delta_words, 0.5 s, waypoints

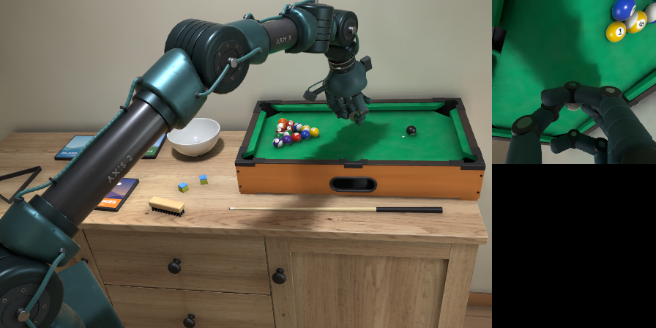R 198 583 1065, 20 96 20, -42 -10 90, 20, tips 0 -22 148, 35 -21 107, 12 13 147, -12 18 148, -35 -21 107. Camera 727, -6 55 83, 99 11 0

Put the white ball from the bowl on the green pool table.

R left 1 down 45 away 6 tipleft 1 close 4t500502499i500500500m500497499r500500500l500500500
